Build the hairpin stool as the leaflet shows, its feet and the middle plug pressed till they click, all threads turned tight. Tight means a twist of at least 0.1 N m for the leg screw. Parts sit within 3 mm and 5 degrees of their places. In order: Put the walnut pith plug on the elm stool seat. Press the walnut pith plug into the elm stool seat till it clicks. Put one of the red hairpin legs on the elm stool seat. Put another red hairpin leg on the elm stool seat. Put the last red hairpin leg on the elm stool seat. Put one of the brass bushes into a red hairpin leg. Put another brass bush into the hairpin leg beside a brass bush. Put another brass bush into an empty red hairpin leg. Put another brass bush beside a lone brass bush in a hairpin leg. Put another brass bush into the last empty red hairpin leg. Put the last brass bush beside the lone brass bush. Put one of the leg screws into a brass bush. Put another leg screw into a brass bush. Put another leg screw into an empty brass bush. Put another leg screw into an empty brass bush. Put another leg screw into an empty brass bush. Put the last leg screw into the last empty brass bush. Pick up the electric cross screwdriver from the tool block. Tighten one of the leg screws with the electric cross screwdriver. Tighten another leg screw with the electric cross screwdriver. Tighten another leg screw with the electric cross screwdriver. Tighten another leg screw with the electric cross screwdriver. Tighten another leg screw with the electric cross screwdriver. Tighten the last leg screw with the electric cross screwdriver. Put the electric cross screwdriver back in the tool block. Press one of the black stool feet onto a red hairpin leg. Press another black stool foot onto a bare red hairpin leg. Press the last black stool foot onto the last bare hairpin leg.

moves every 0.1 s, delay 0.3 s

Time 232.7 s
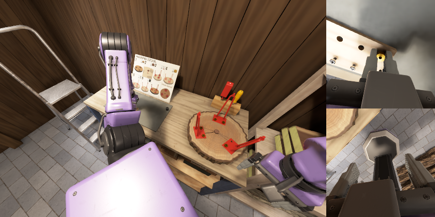C549 R572598262500600500554500416094e593523183 L444658388500600501598500478017e463533345 E558549

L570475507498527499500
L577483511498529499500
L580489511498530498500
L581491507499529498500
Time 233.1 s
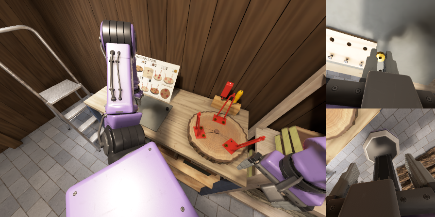C549 R572598262500600500554500416094e593523183 L460646390500600500590500457017e471525339 E558549

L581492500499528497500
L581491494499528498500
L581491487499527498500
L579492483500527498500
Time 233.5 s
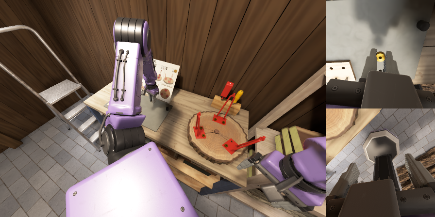C549 R572598262500600500554500416094e593523182 L485642392501600498572498431018e479524338 E558549

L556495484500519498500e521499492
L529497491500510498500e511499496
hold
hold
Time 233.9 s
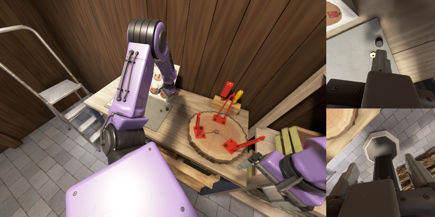C549 R572598262500600500554500416094e592523183 L515639387502600496543496410000e492524335 E558549

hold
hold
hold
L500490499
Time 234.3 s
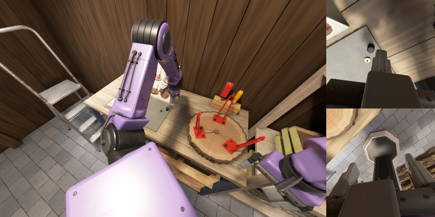C549 R572598262500600500554500416094e593523183 L517639387503600496541495409000e493524335 E558549

L497482499500499500529
L487486499501497501500
L476499497501494501500
L465517496502491502500
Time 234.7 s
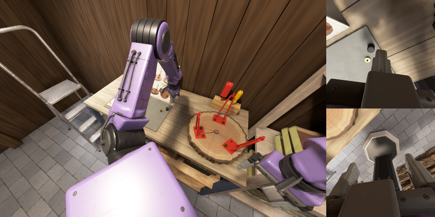C549 R572598262500600500554500416094e592523183 L517638387503600496541495409000e492524335 E558549

L459529496502489502500
L459536497502489502500
L465536497502491502500
L478532497501494501500
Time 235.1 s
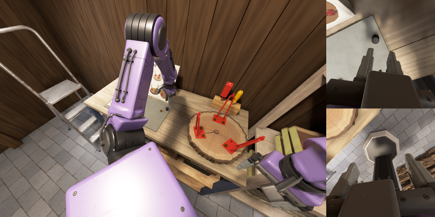C549 R572598262500600500554500416094e593524183 L506640386502600498550498413029e489522334 E558549

L489526498
L497516499
hold
hold
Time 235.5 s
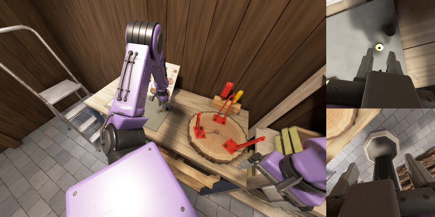C549 R572598262500600500554500416094e593524183 L497652385500600500557500418029e488527339 E558549

L500500500
hold
hold
L500499500500498500500
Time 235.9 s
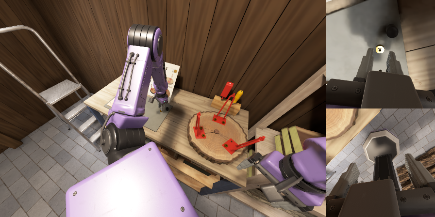C549 R572598262500600500554500416094e593523183 L497654385500600500557500418029e488528340 E558549

L500498500500496499500
L500497499500493497500
L501496498499490496500
L501496498498486494500
